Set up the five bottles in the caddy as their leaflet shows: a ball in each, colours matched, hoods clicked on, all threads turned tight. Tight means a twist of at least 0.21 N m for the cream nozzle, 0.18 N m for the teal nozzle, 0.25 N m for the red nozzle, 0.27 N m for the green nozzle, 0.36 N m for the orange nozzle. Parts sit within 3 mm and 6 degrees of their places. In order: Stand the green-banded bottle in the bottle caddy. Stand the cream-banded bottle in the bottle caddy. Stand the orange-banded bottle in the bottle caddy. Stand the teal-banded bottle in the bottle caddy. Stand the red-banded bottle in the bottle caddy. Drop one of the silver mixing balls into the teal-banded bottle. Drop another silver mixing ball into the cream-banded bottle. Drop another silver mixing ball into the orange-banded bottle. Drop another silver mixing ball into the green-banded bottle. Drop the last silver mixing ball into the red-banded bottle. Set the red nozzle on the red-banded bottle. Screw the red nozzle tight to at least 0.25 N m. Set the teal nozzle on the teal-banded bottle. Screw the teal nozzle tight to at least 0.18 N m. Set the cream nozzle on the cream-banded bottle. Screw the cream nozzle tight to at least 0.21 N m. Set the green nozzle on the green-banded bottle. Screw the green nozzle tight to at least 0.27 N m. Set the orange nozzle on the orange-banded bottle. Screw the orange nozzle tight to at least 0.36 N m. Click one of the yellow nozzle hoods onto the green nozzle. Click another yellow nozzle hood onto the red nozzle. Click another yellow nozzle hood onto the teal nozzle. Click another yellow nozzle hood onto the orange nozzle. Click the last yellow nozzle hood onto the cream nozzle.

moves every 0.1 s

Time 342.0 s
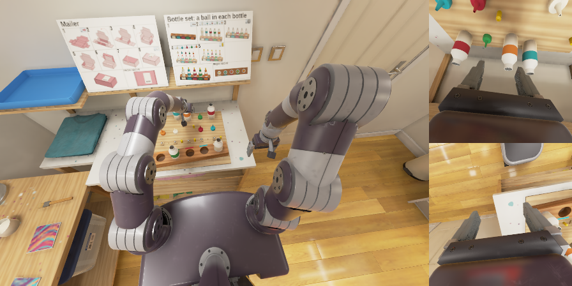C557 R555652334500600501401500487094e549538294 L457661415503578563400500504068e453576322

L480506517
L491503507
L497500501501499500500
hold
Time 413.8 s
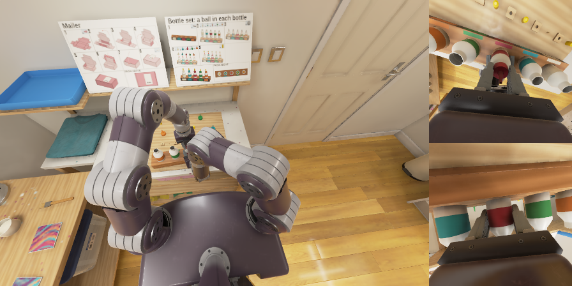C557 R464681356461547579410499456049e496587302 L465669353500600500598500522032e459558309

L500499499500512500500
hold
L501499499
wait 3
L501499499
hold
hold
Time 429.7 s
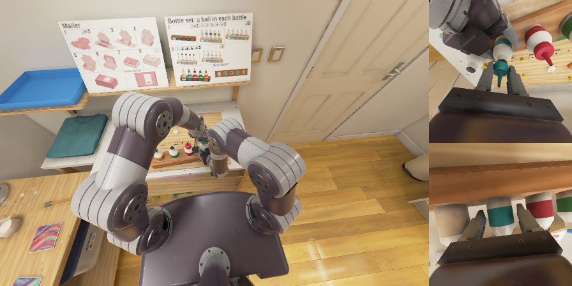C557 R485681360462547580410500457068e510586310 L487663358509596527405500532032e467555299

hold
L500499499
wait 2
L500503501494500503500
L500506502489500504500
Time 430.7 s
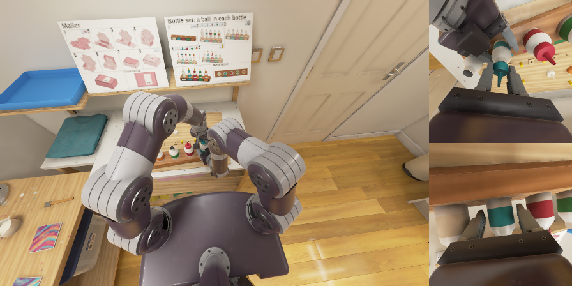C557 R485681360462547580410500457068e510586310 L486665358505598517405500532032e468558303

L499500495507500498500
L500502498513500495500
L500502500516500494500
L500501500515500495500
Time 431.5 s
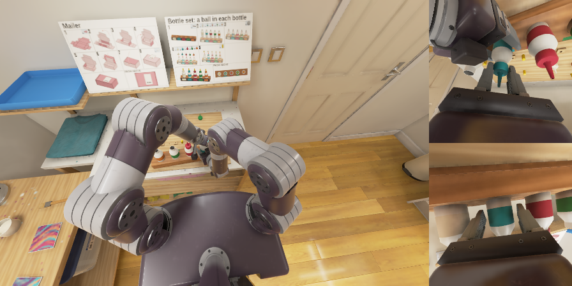C557 R485681361462547580410500457068e510586311 L486667358513591540405500532032e466557298

R500499499500500500472 L501499499500500500513
hold
hold
hold
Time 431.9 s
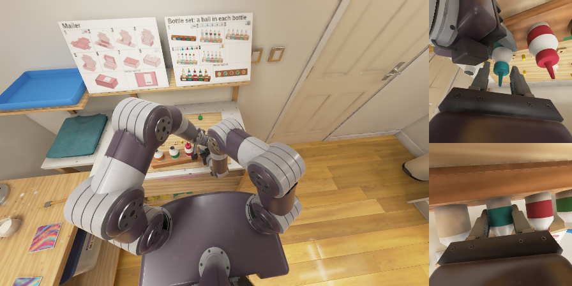C557 R485681360462547580410500457048e510586311 L486666358513591540405500532045e466557298

L499500498496500502500
L499501497488500505500
R501499499500500500490 L500502497480497506500
L501502498475491507500
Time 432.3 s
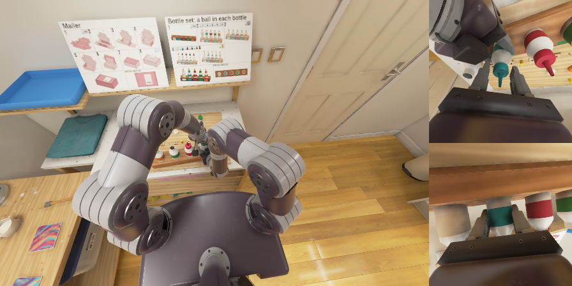C557 R485681361462547580410500457048e510586311 L486667357508597524405500530045e467558302

L501502499477478505500
L500501499484461501500
R500499499 L500500499492451500500
L500499498497447500500
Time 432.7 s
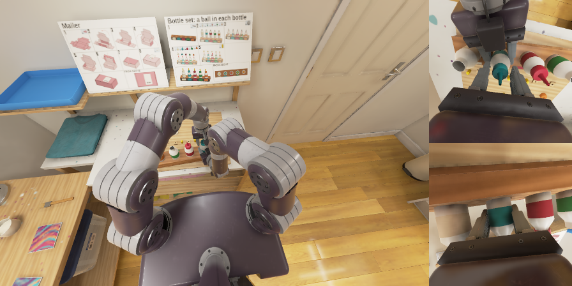C557 R485681360462547579410500457047e510586310 L486668357500600500403499477045e470563309

L500499498500445500500
L500500499501445500500
L500500500501444499500
L500499499500444499500
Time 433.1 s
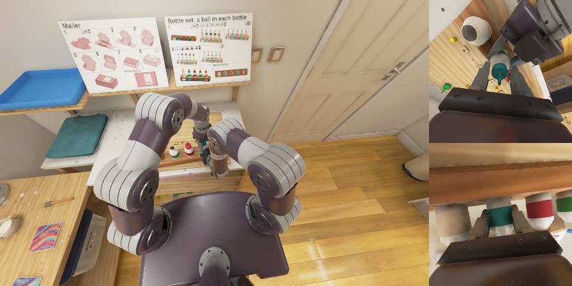C557 R485681360462547579410500457047e510586310 L486668357500600500452500412045e470563309

L500499499500445500500
L500499499500445500500
L500499499500444500500
L500499499500444500500
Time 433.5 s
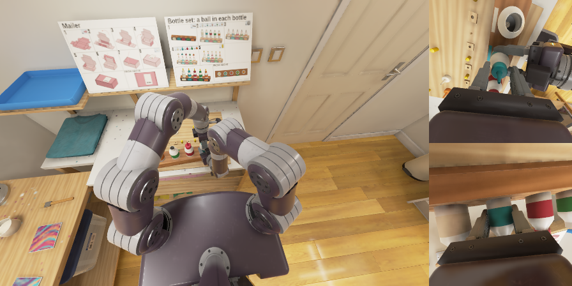C557 R485681360462547579410500457047e510586310 L486668357500600499535499406045e470563309

L501499499500451500500
L501499499501461500500
L500499499501474500500
L500499499500488500500
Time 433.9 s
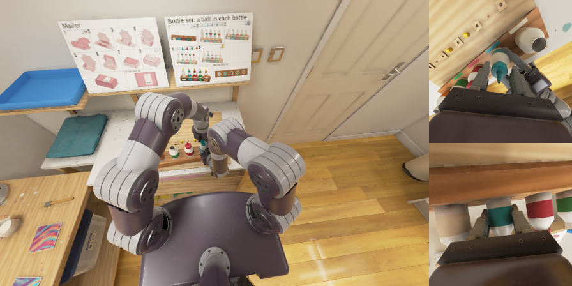C557 R485681360462547579410500457047e510586310 L486668357500600500582500443045e470563309

hold
hold
L499500500
L499500501
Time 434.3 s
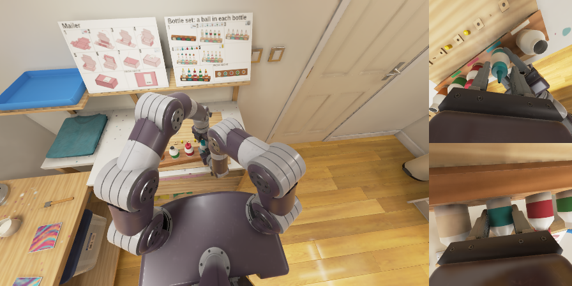C557 R485681360462547579410500457047e510586310 L486668357500600500583500445045e470563309

hold
hold
hold
L500499499501501500477
hold
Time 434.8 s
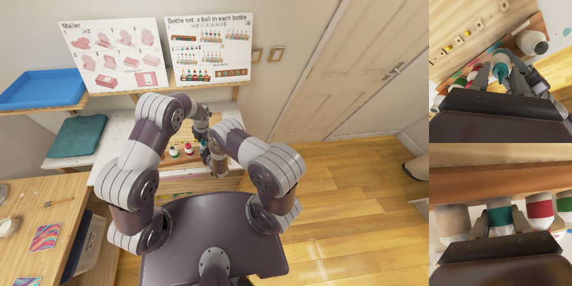C557 R485681360462547579410500457047e510586310 L486668358500600500583500444033e470563309

L500499499500500500500
hold
L500499499500513500500
L500499499500537500500
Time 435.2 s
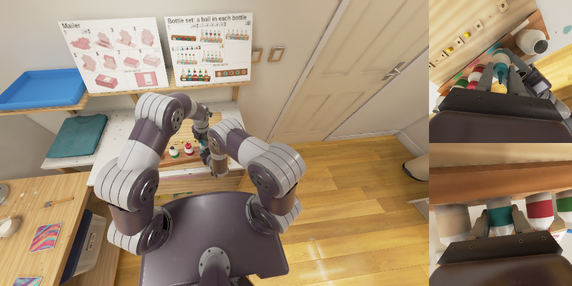C557 R485681360462547579410500457047e510586310 L486668358500600500578500437031e470563309

L499499499500553500500
L499499499500557500500
L500499499500557501500
L500499499500557501500
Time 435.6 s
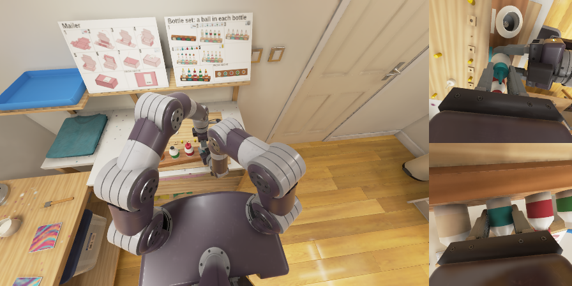C557 R485681360462547579410500457047e510586310 L486668358500600500506500400031e470563310

L500500499500558501500
L499499499500558501500
L499499499500558501500
L499499499501558501500
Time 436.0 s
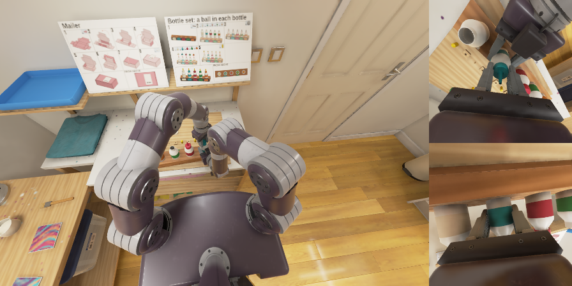C557 R485681360462547579410500457047e510586310 L486668358500600500426500432031e470563310

L499499499501558501500
L500499499500558501500
L500499499500557501500
L500499499501558501500
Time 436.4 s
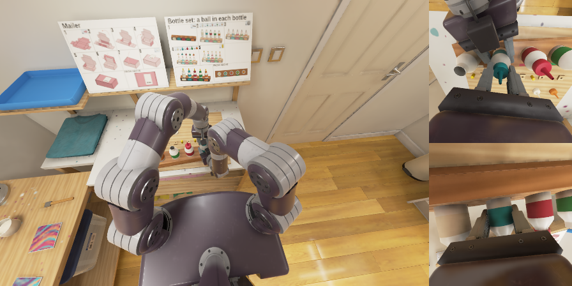C557 R485681360462547580410500457047e510586310 L486668357501600499401501514031e470563310

L499499499501558501500
L499499499501558501500
L500499500501558501500
L500500500501558501500
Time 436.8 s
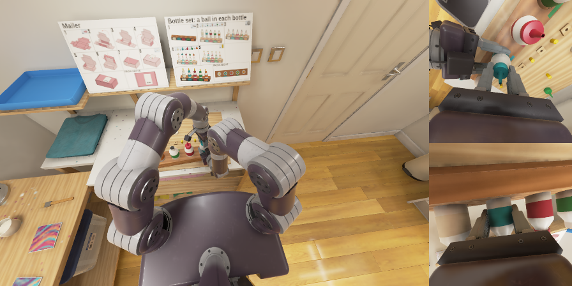C557 R485681360462547580410500457047e510586310 L486668357501600499448501586031e470563310

L500499499501558501500
L500499499501558501500
L500499499501558501500
L500499499501558500500
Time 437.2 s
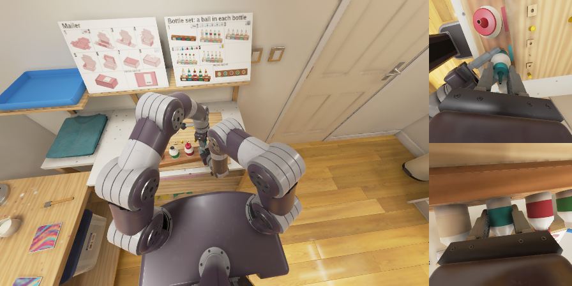C557 R485681360462547580410500457047e510586310 L486668357500600499534501594031e470563310

L500499499501558500500
L500499499501557500500
L500499499501557500500
L500499499501558500500
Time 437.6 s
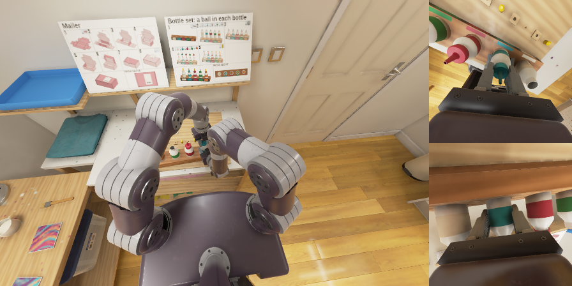C557 R485681360462547580410501457047e510586310 L486668357500600499594500534031e470563310

L500499499501545500500
L500499499501521500500
hold
hold
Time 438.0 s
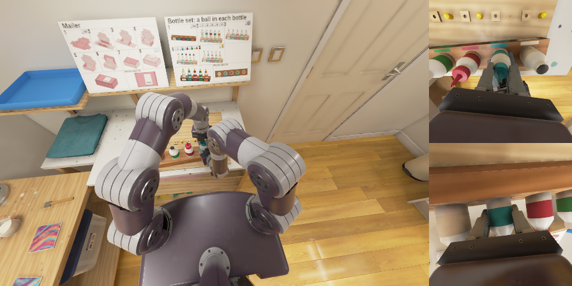C557 R485681360462547580410501457047e510586310 L486669357500600500600500493031e470563310

L500499499500500500510
hold
hold
hold
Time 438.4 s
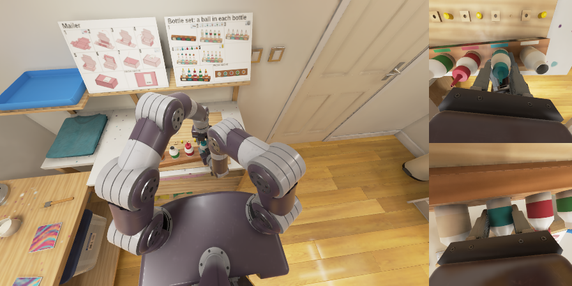C557 R485681360462547579410500457047e510586310 L486668357500600500600500493041e470563310

L500499499500496500500
L500499499500475500500
L500499500500453500500
L500499499500444500500
